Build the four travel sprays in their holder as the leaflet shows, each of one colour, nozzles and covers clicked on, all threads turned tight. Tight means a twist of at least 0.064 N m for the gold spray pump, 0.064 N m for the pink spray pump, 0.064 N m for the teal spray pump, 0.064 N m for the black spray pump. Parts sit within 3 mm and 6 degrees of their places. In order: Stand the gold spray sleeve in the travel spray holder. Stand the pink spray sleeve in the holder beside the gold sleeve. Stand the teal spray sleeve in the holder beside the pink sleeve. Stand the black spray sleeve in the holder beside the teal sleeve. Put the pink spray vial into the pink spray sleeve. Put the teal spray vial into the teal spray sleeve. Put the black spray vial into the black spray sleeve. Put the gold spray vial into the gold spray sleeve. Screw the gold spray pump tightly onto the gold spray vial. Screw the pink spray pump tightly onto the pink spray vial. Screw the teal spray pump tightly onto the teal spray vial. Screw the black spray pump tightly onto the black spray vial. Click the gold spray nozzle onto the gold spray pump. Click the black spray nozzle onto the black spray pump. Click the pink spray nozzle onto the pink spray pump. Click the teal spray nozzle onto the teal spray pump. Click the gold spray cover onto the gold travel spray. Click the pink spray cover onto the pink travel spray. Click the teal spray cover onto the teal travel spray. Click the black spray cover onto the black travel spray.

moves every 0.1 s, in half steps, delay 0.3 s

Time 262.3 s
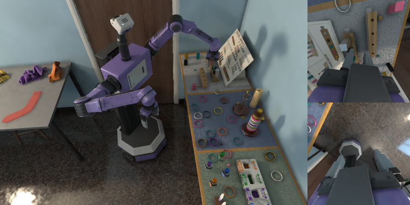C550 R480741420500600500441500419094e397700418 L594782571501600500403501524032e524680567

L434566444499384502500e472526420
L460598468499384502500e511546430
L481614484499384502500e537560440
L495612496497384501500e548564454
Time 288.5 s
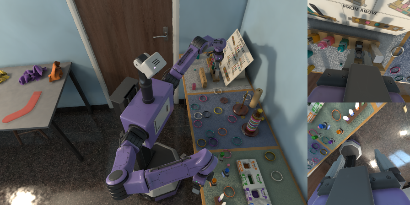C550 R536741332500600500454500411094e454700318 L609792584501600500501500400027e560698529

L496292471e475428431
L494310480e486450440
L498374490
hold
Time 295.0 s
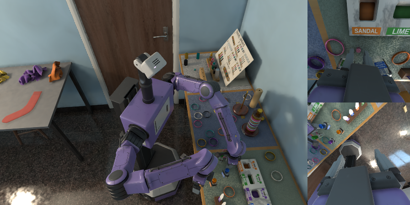C550 R536741332500600500454500411094e454700318 L592812380500600500484500401031e563713445

hold
hold
hold
L500500500500500500469
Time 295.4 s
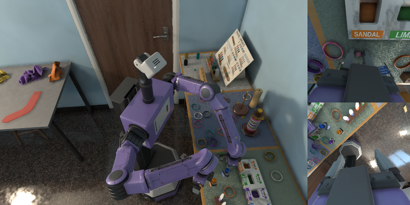C550 R536741332500600500454500411094e454700318 L592816380499600500485500401031e564715445

hold
L500500500
hold
L500498500
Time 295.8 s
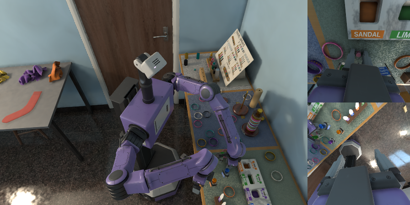C550 R536741332500600500454500411094e454700318 L592816380500600500485500401014e563715445

L500478500
L500454500
L499416502
L502388505e493438530
L510370516500500500500e493430543
L522368533e498430555
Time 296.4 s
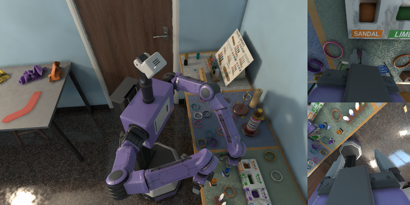C550 R536741332500600500454500411094e454700318 L592813380500600500485500401014e563714445

L544378565e506432571
L565396597e513438588
L581430623e523454600
L589464635e528472600
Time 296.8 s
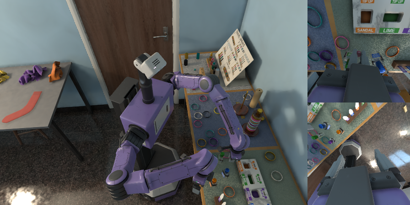C550 R536741332500600500454500411094e454700318 L594794382500600499484499401014e562702451

L590496636e531492592
L586516627e530504581
L569520601e525510563
L549516574
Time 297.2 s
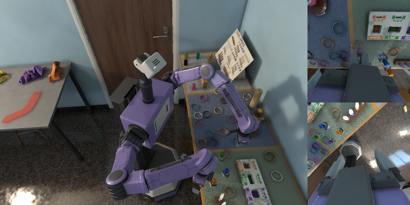C550 R536741333500600500454500411094e454700318 L607780402500600499484499401014e566693470

L527510542
hold
hold
hold
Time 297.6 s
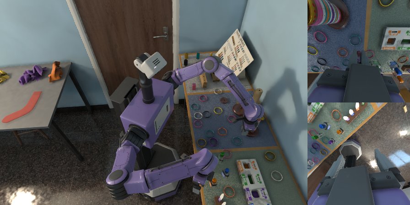C550 R536741333500600500454500411094e454700318 L618782418500600499484499401014e570695478

hold
hold
B499500498
B494500490
B488500478
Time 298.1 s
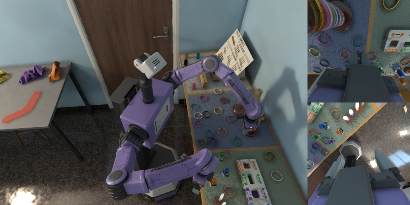C550 R536741332500600500454500411094e454700318 L619783420500600500484500401014e570695479

R494498499 B481501465
L492494498 B475501455
L495496497 B470501446
B465502438
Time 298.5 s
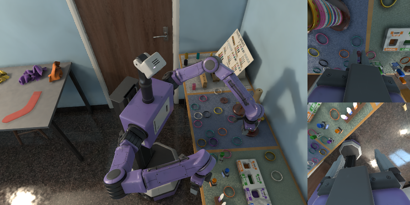C550 R530742331500600500451500413094e444700321 L616783416499600500481500402014e568695476

L498500499 B461503429
R497500501 L498500499500502500500 B457503424
B455503421
B454503418
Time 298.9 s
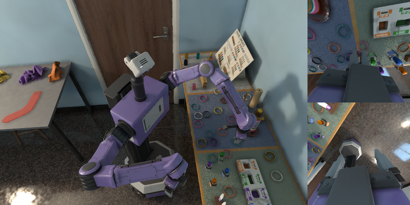C550 R504741329500600500439500421094e421700330 L601783401500600500468500405014e563695468

L499498502 B454504416
R501498503 B454504418
B456504422
B458503428
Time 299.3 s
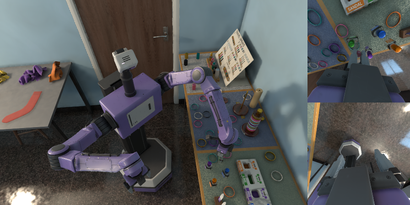C550 R461741334500600500423500436094e381700354 L572783382500600500446500416014e551695456

B462503433
B466502440
L504502500 B471502448
R504500497 B476502459
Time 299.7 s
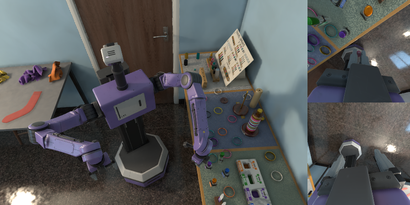C550 R421741349500600500410500456094e347700386 L540783369500600500428500430014e536695447

L504502500 B482501469
R505500498 B489501481
L504502500 B495501492
R506502496 L505502498 B493501497
